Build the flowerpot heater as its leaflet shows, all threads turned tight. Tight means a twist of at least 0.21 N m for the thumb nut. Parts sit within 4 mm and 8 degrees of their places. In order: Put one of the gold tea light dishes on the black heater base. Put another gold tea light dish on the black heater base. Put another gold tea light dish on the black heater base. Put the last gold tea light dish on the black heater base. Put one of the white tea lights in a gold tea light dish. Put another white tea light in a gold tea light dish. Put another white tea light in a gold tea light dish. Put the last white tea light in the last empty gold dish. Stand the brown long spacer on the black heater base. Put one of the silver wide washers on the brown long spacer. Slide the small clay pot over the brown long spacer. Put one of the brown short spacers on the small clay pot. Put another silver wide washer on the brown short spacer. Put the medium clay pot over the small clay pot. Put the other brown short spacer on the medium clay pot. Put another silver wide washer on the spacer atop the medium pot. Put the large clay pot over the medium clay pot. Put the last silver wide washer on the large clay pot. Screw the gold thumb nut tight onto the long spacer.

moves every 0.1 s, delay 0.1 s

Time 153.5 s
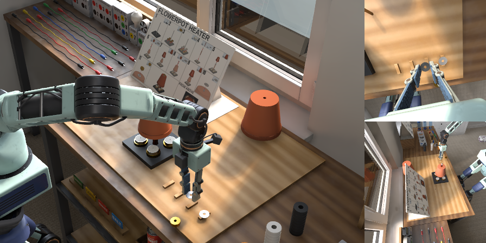C539 R507790528500600499570499429029e456671476

R486464532e493478514
R484462535e493478517
R484464535e493480517
R485465536e493482517
R484463538e493482518
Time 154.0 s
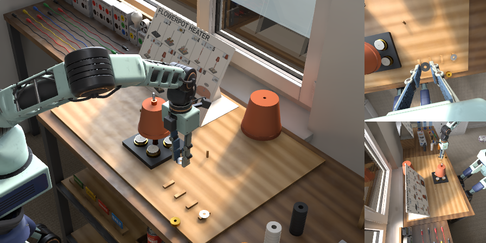C539 R498771546501600499570499429029e452659485

R484464537e493484519
R484465537e494485520
R484466538e495487520
R483467539e495488522
R482468540e495490523
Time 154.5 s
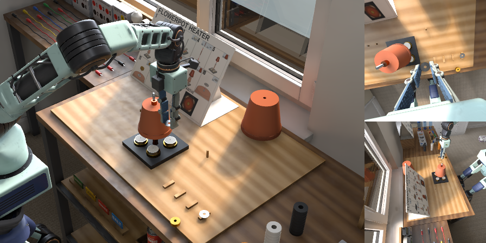C539 R490752567501600499570499429029e449651496

R481471542e497492525
R482477541e499495526
R482484540e500498526
R485494531e501501520
R490503520
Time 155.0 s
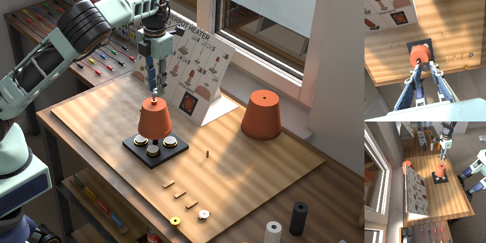C539 R480741588501600498570498429029e448649510

R496510510
R499513503
R499510500
R500503500
hold
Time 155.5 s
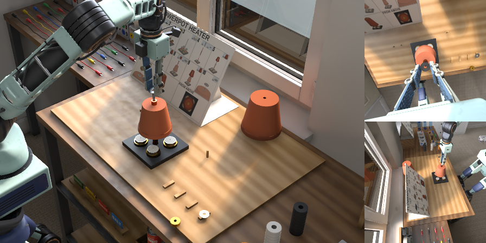C539 R479745590501600499570499429029e450650512

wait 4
R500501500
R501503499
R501505499
R500505499
R500504500
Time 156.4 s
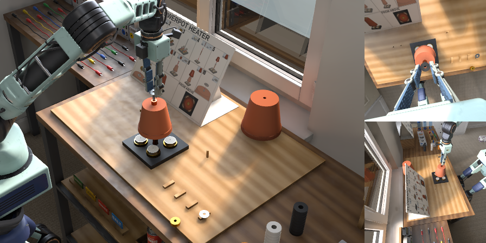C539 R479747590500600499570499429029e450651512

R500504500
R500504500
hold
R500500500
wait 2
R500507500
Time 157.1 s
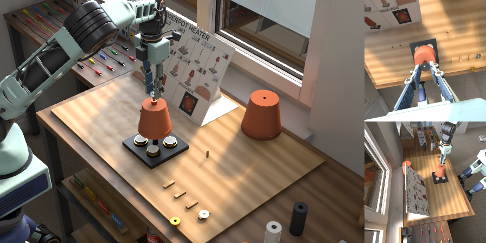C539 R479748590501600499570499429029e450651512

R500515500
R500516500
R500511500e505506500
hold
R500505500
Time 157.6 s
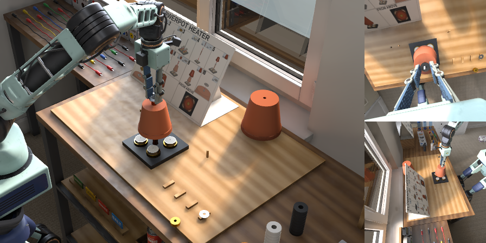C539 R479754590501600499570499429029e452654513

hold
hold
R500500500500500500512
hold
hold
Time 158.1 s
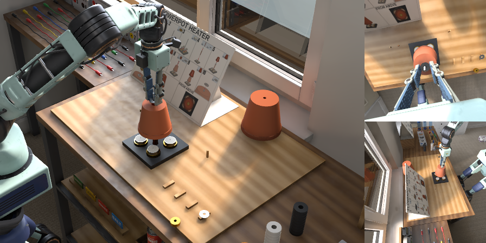C539 R479754590501600499570499429032e453654513

hold
hold
hold
R501491501
R503483502500500499508
R510485507501500498500
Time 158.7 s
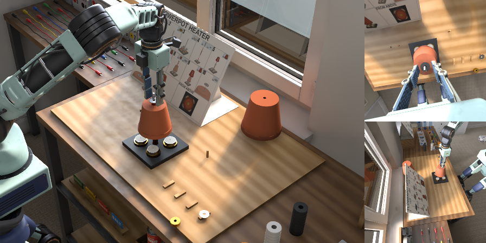C539 R480752590501600499570499429041e451652513

R520492513502502497516
R533499517505505493500e506507507
R542501518508507489511e505505504
R546502516509508487500e501501503
R548503514510508485515e500500502
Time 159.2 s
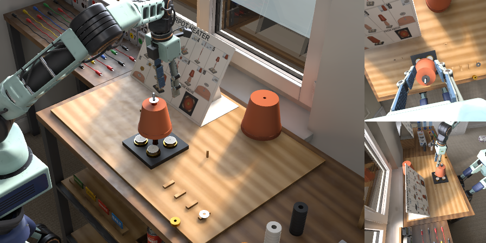C539 R496749598513599507564497423066e453655516

R547505511510508485500e500501501
R547506508510509485515e501501503
R549507508510509485500e501502506
R549508509510508485511e502504510
R547508508510508485500e502505513
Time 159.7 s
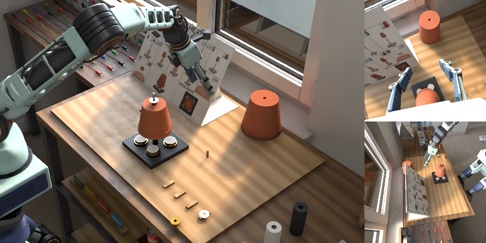C539 R521752603541589519550496413088e455657519

R548508509510508485515e504508517
R549510510508507488500e510517518
R550512512505505492520e516529517
R552514513503502495500
R551514514502500498516
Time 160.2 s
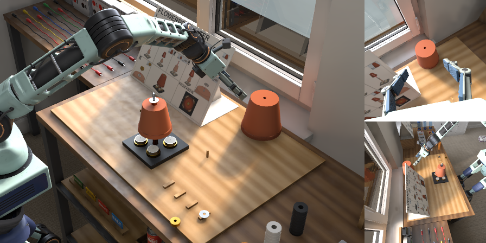C539 R548758609560577524538498408118e462670528

R546514515501500499500
R540514514
R526515510
R513514504
R505507501
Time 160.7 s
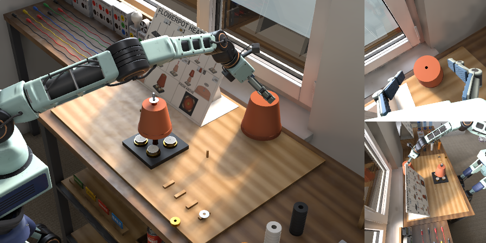C539 R568766615560576524538499408129e467690537

R501502501
hold
hold
hold
R501509500
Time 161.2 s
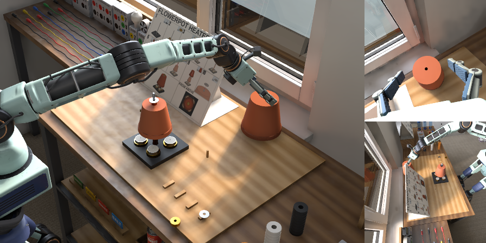C539 R569767615561575524538499408129e467690538

R500518501
R500523501
R500522500
R500516500e503512500
R500511501e501508501
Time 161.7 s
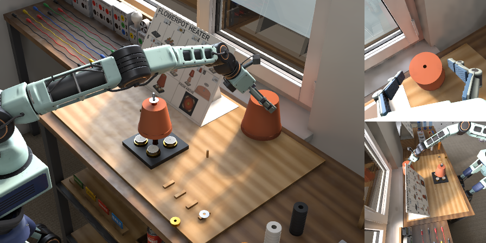C539 R569776616561575524538499408129e468696539

R500505500e500503500
hold
hold
R500500500500500500466
hold
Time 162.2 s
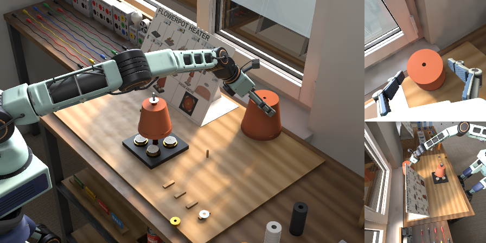C539 R569778616561575525538499408128e468697539

hold
hold
R500500501
hold
hold
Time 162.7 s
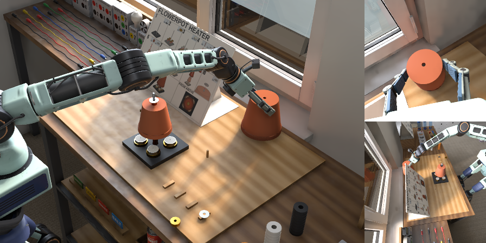C539 R569778615561575524538499408104e468697539

hold
R500488501
R498475500
R494457497
R486447494
R476448490500502500500e490452481
R467454487500504500500
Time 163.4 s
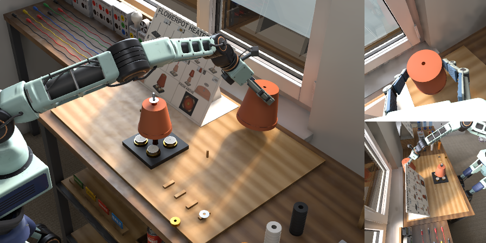C539 R565761614561575524538499408104e465680533

R462461485500506500500
R459463484499508500500
R458465483499510500500
R458465484500510500500e471460492
R458466484500509501500
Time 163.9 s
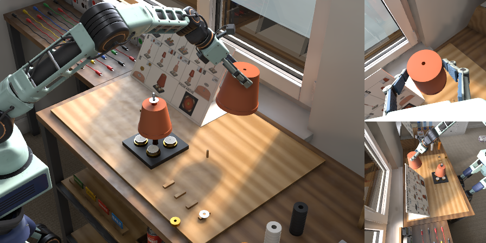C539 R543741606564575515525499403104e451654527

R457467484500509501500
R454469485500510500500
R453472487499510500500
R451474487499509500500e465474496
R450476487500509500500e465477495
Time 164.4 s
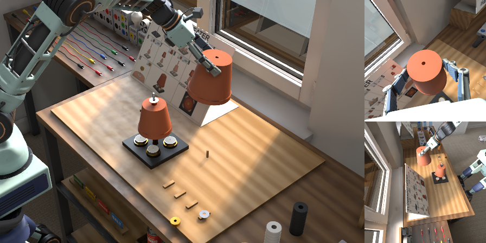C539 R519725598566575504508499400104e432637524

R449479487500510500500e464479497
R447482489500510500500
R446485491500509500500
R447487491499508500500
R453491493499506500500
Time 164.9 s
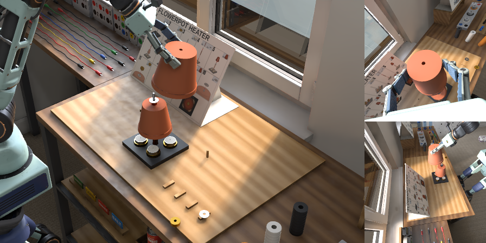C539 R491716593566575493491499400104e412627523

R462498495
R477511497
R490525498
R498537500e523508508
R499541500e529512511
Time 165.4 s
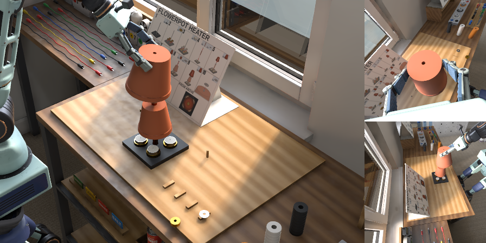C539 R478723591566575490487498401104e411627525

R499543500
R499543500
R499538500500500501500
R499533499
R499524499
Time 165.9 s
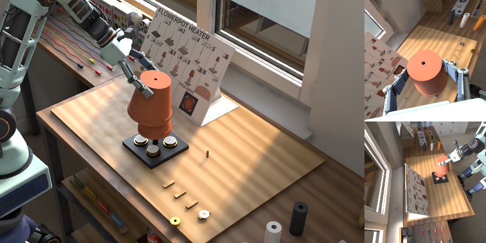C539 R478745591565575490487499401104e424635534

R499514500
R498505500
hold
hold
hold
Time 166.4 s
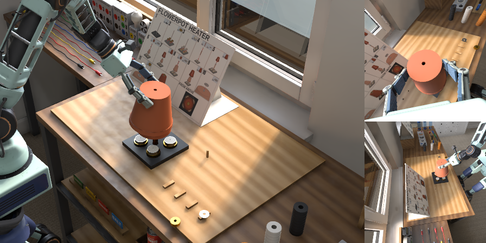C539 R477751591565575490487498401104e427637535

hold
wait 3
R499499499500500499500
R498500499500500493500
R497502499499500487500
R497503501499500489500
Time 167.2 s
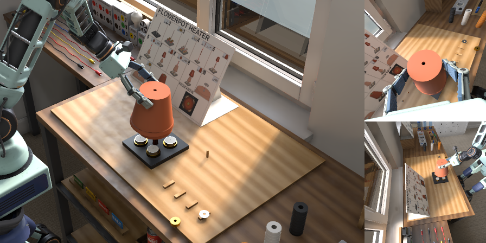C539 R477752590572568490487499401104e427638539

R498503501
R500503499
R500503499e505504501
R499504500
R499499500
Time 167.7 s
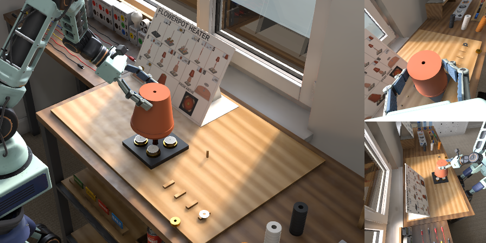C539 R477753591576565490487500401104e428640542

hold
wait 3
R500499500
R500498500
R500495499
R500493499
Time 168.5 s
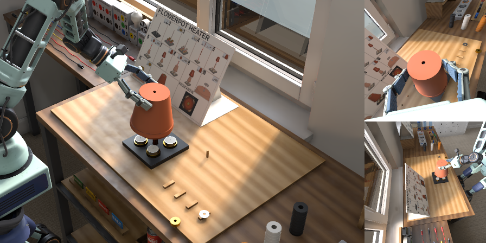C539 R477753591575566490487499401103e428639541

R499495500
hold
hold
hold
hold
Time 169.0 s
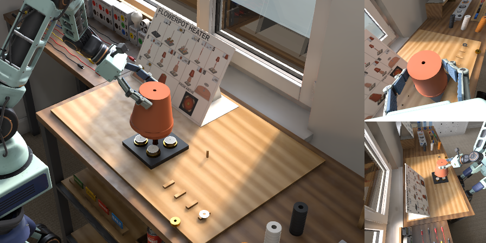C539 R477752591575566490487499401103e427639541

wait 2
R499499499499500497500
R498501499499500492500
R498502500499500490500
R498502501499500494500
R499503500
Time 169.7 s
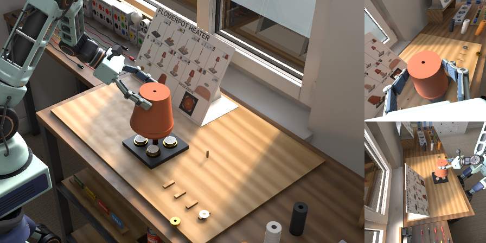C539 R476753591581557489487499401103e428642547

R499503500
R500499500500500500500
R499499500
hold
hold
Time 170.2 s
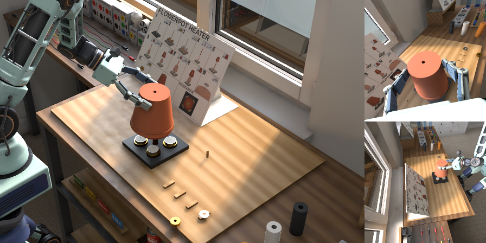C539 R476753591581557489487499401103e428642547

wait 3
R499496499
R499494499
hold
hold
R500498501
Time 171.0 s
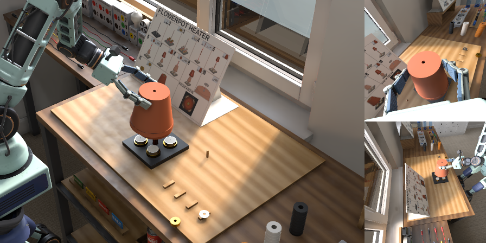C539 R476752590581557489487499401103e427642546

hold
hold
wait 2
R499499500500500497500
R498501500499500491500
R498502500499500490500
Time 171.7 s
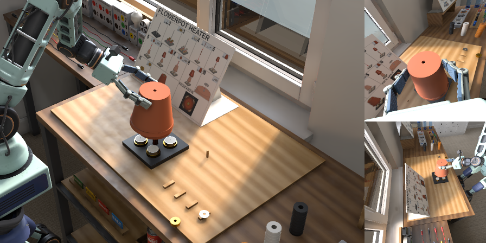C539 R476752591583554489487500401103e428644550

R499503500499500495490
R500504499500500499494
R500499499
hold
R499498499500500501490
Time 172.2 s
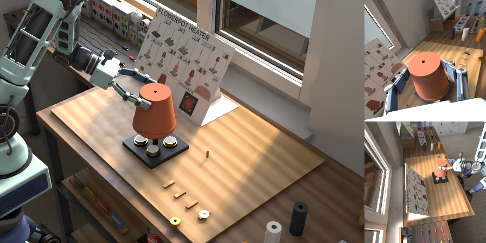C539 R476752591587548489487500401100e428645552

hold
hold
hold
R500498500
R500497500
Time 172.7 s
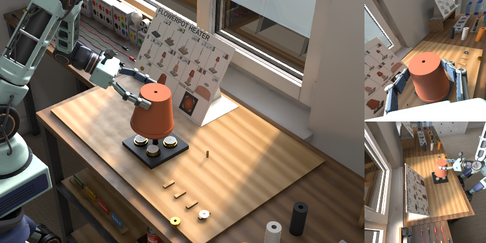C539 R475752591587549489487500401099e428645552

hold
R500499500500501500494
hold
hold
hold
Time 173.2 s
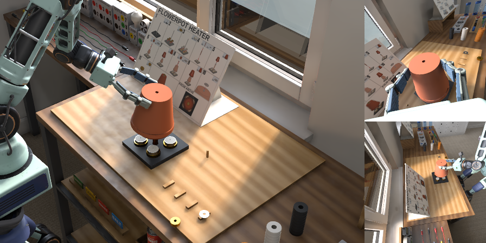C539 R476751591587549488486500401097e428645552

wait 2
R498499500499500498500
R496500501499500495500
R494500501499500493500
R500499500500500501507
hold
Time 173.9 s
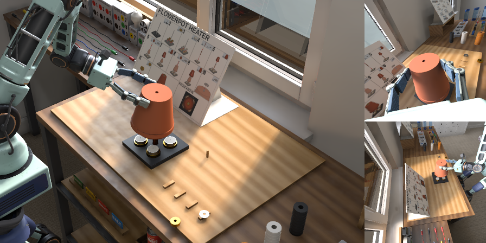C539 R474751591589544487486499401094e427647555

R502499499501500503510
R500501500
R500500501500500500493
R500500500500500499490
R500501500
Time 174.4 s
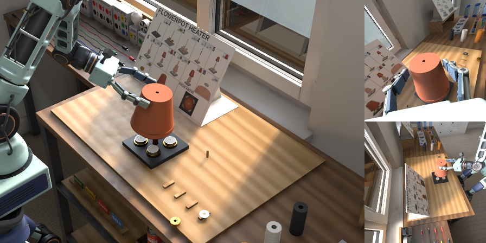C539 R475751591588546488486500401099e427646553

R500501500500499501500
R501499500
hold
hold
hold
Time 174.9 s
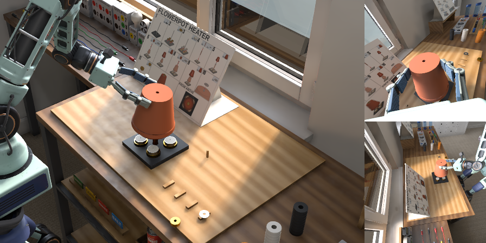C539 R475751591588547488487500401094e427645552

hold
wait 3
R499500501500500499500
R497500501499500497500
R496500502499500494500
R495500502499500493500
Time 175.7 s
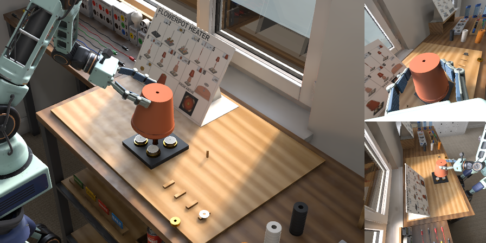C539 R474751591589544488487499401094e427647556

R495501502498500493500
R495501501499500494500
R497503501
R500504500500501499500
R501504500
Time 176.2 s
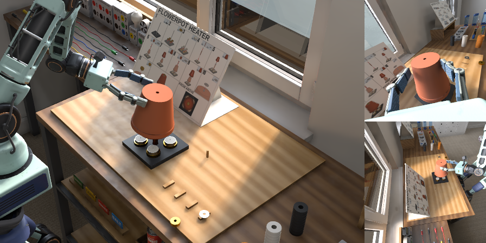C539 R472752592593535488487499401094e427652562

R500502500
hold
hold
R500507500
R500514500
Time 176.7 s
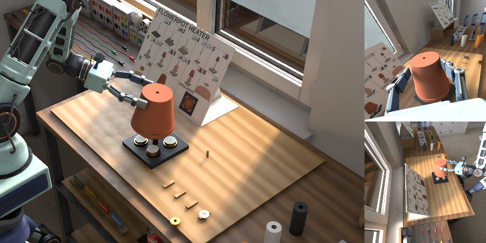C539 R472753592593535487486499401094e428653563

R500514500
R500510500
R500505500
hold
hold
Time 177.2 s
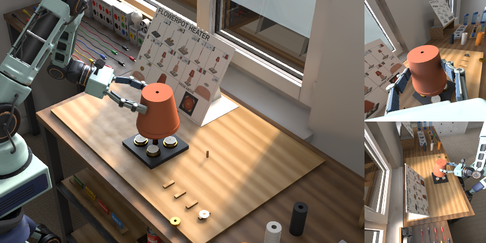C539 R472758592593535487486499401095e429656566

hold
R501501500500499500528
hold
R501500500500500500500
R500500500
hold
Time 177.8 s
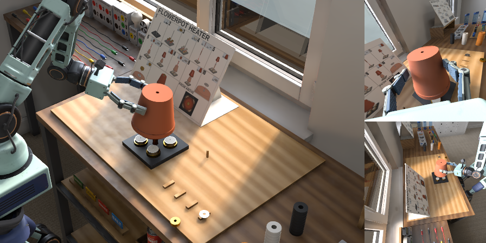C539 R473758592593535487487499401118e429656566

hold
hold
hold
R502498500500500504505
R504496499501500508500
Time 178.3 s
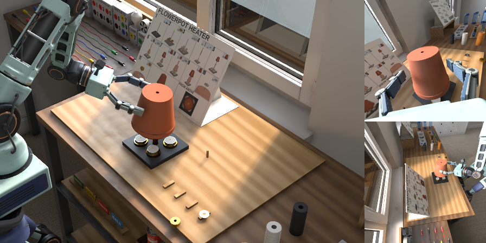C539 R472758592593535487487499401123e429655564

R505495498502501512500
R504497499503501516500
R504497499503501518500e502476462
R503497499503500518500e501479463
R503497499503500518500
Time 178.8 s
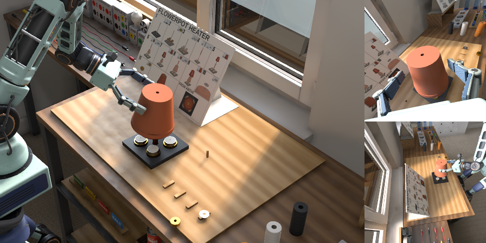C539 R475756591580559488485499401128e429643547

R503497500503501518500
R504497499503501518500
R504498499503500518500
R504498499503500518500
R504497500503501517500
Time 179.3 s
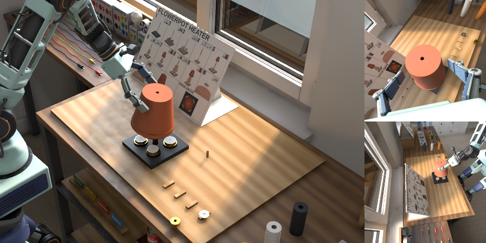C539 R476755591555583491485499401128e430637532

R504498500503501517500
R504499499503500518500
R505499499504500518500e523512478
R505499499503501518500
R505499499503501518500
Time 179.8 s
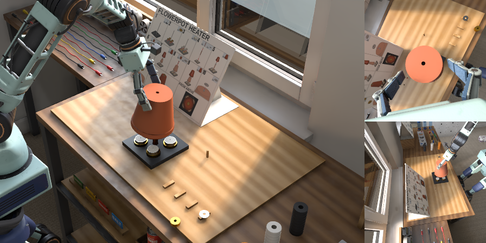C539 R479754590525597496483500401128e440642521

R504499499503500518500
R504499498503500517500
R504499499503501516500
R505500499502501513500
R506500499502500509500
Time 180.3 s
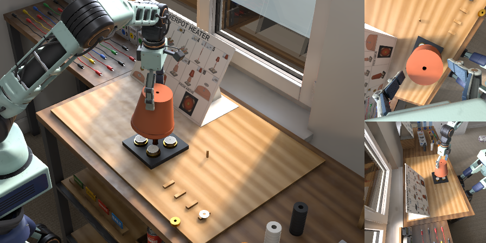C539 R481753590493600501482500402128e452653514

R503500500501500504500
hold
hold
hold
hold
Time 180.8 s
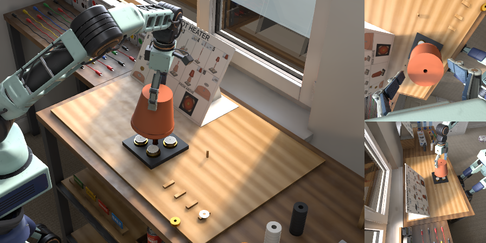C539 R482753590487599503482500402128e453655514

R500500500500500500462
hold
hold
hold
hold
R500500500
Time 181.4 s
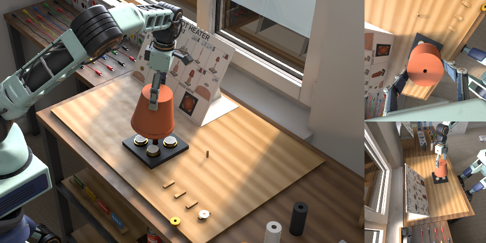C539 R482753590487599503482500402102e453655514

hold
hold
R499497500499500498500
R498494500498500495500
R497492501498500494500
R495492502499500493500e490489502
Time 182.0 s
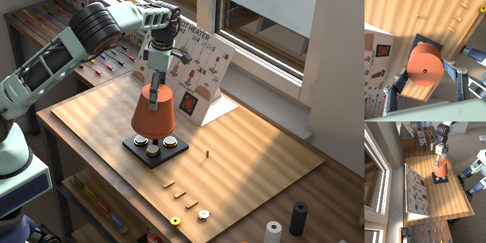C539 R482752590492600501482499402102e450651515

R495493501499500494500
R494495501499500496500
hold
hold
hold
